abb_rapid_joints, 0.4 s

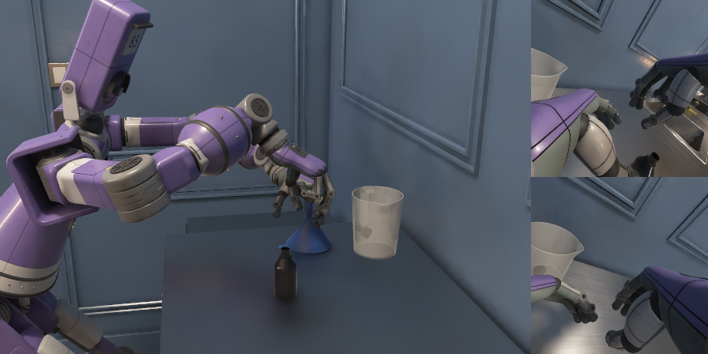R joints 135 61 -85 104 63 -88 65, 578 -315 178, 8 -1 -100, 90 -43 8, 30, tips 15 24 124, 24 69 125, 6 69 126, -10 40 66. L joints 120 5 -93 69 119 -20 43, 559 -265 140, -37 -81 -45, -91 41 0, 70, tips 15 -4 125, 21 -89 125, 4 -89 125, -12 -90 122. Torso joints 382. Camera 328 -1382 585, 14 94 -30, 99 -15 -1
T_ROB_R: MoveAbsJ [134.6,61.4,-85.0,103.6,63.4,-87.6,65.2], vmax, fine, tool0;
T_ROB_R: g_MoveTo 30.1;
T_ROB_R: Set_thumb [14.9,24.1,124.2];
T_ROB_R: Set_index [23.9,69.2,125.2];
T_ROB_R: Set_middle [5.8,69.2,125.5];
T_ROB_R: Set_ring [-9.9,40.4,66.1];
T_ROB_L: MoveAbsJ [119.5,4.7,-93.5,69.1,118.8,-20.0,43.0], vmax, fine, tool0;
T_ROB_L: g_MoveTo 70.3;
T_ROB_L: Set_thumb [15.0,-4.1,124.5];
T_ROB_L: Set_index [20.9,-89.5,125.2];
T_ROB_L: Set_middle [3.9,-89.3,125.2];
T_ROB_L: Set_ring [-12.2,-90.0,121.9];
Set_torso [382.4];

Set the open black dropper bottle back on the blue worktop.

T_ROB_R: MoveAbsJ [135.3,69.9,-84.6,110.0,65.7,-95.5,69.4], vmax, fine, tool0;
T_ROB_R: Set_thumb [15.0,23.8,124.3];
T_ROB_R: Set_index [23.8,69.0,125.1];
T_ROB_R: Set_ring [-9.9,40.3,65.8];
T_ROB_L: MoveAbsJ [119.4,4.7,-93.5,69.1,118.8,-20.0,43.0], vmax, fine, tool0;
T_ROB_L: Set_thumb [15.2,-3.9,124.6];
T_ROB_L: Set_index [21.2,-90.0,125.3];
T_ROB_L: Set_middle [3.8,-89.2,125.4];
T_ROB_L: Set_ring [-12.2,-90.2,121.9];
